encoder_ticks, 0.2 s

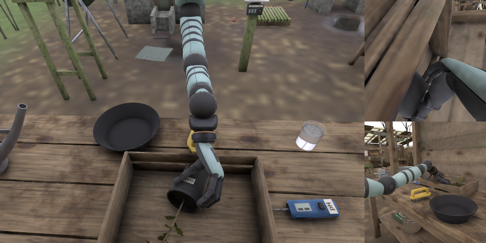R joints -6 74 36 2 -55 -76, 868 49 81, 61 -54 -58, 55 81 -18, 76, tips 11 -12 123, 23 79 126, 5 77 126, -13 73 122, -34 73 109. Torso joints 41. Base. Camera 1127 55 624, -69 -7 -72, -7 100 -4
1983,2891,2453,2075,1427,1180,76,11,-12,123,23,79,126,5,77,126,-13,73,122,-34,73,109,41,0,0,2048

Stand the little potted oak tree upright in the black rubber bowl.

1960,2860,2494,2165,1449,1201,61,19,-3,126,22,76,126,5,76,125,-13,73,122,-34,73,109,41,0,0,2048
